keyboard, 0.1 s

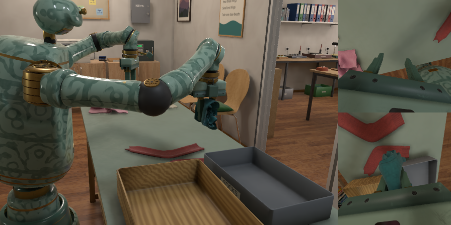R 126 287 959, -1 100 2, 94 0 34, 25. L -167 258 1344, 0 100 1, -20 1 -98, 60. Base. Camera 469, 1 28 96, 100 -2 0

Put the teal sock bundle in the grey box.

R> x1 B 0 -4 0.0
